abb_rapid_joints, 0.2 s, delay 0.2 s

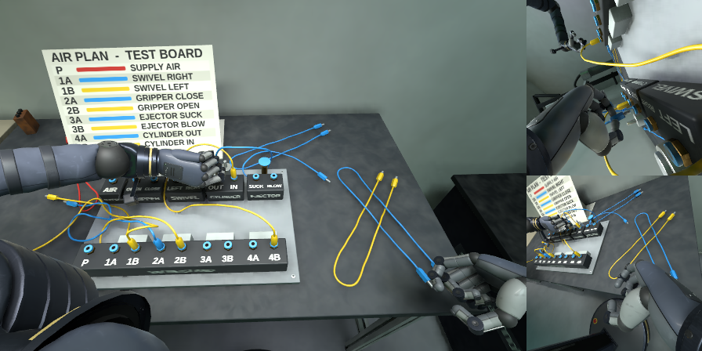R joints 27 74 -34 128 114 -59 34, 328 -151 126, -60 61 -52, 80 48 -35, 13, tips 17 27 107, 18 67 107, 6 43 75, -10 40 66, -21 39 59. L joints 99 98 -127 119 -7 26 -6, 454 312 89, 91 -21 -36, 22 97 1, 0, tips 18 -35 106, 19 -56 109, 7 -45 63, -10 -43 56, -22 -42 51. Torso joints 680. Base. Head 26 49. Camera 120 34 527, 59 29 -75, 44 -90 0
T_ROB_R: MoveAbsJ [27.2,73.6,-34.0,128.1,113.7,-59.1,34.2], vmax, fine, tool0;
T_ROB_R: g_MoveTo 13.2;
T_ROB_R: Set_thumb [17.1,26.9,106.9];
T_ROB_R: Set_index [17.6,66.7,107.4];
T_ROB_R: Set_middle [6.4,43.5,74.6];
T_ROB_R: Set_ring [-9.9,39.9,66.4];
T_ROB_R: Set_little [-21.3,39.1,59.4];
T_ROB_L: MoveAbsJ [98.8,98.2,-126.6,119.5,-6.6,25.9,-6.3], vmax, fine, tool0;
T_ROB_L: g_MoveTo 0.2;
T_ROB_L: Set_thumb [18.3,-35.2,106.3];
T_ROB_L: Set_index [18.8,-56.0,108.7];
T_ROB_L: Set_middle [6.6,-44.7,62.6];
T_ROB_L: Set_ring [-10.0,-43.0,56.1];
T_ROB_L: Set_little [-21.9,-41.6,50.6];
Set_torso [679.9];
Set_base [0.0,0.0,0.0];
Set_head [25.9,48.8];

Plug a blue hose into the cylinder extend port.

T_ROB_R: MoveAbsJ [27.2,73.6,-33.9,128.1,113.8,-59.1,34.2], vmax, fine, tool0;
T_ROB_R: g_MoveTo 12.8;
T_ROB_R: Set_thumb [17.1,27.0,106.9];
T_ROB_R: Set_middle [6.4,43.5,74.7];
T_ROB_R: Set_ring [-10.0,40.1,65.9];
T_ROB_R: Set_little [-20.6,39.4,60.0];
T_ROB_L: MoveAbsJ [94.7,98.0,-125.2,119.8,-0.2,24.4,-13.6], vmax, fine, tool0;
T_ROB_L: g_MoveTo 0.0;
T_ROB_L: Set_thumb [20.2,-53.4,95.5];
T_ROB_L: Set_index [22.4,-37.3,95.6];
T_ROB_L: Set_middle [6.6,-44.8,62.6];
T_ROB_L: Set_ring [-10.2,-42.8,56.0];
T_ROB_L: Set_little [-21.4,-41.2,50.9];
Set_base [0.1,0.0,0.0];
